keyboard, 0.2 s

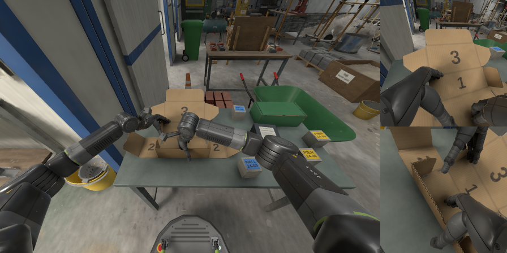R -25 561 343, 17 92 -35, -38 39 84, 96, tips 16 -8 123, 21 106 124, 4 104 125, -12 107 122, -29 105 102. L -126 513 467, 64 77 -3, 0 -4 -100, 96, tips 13 29 115, 21 -104 125, 4 -106 125, -11 -110 120, -29 -105 102. Base. Head 0 45. Camera 600, 0 73 68, 100 0 0

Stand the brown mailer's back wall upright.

L> d1 r10 s18 k2 little 0 -2 -1
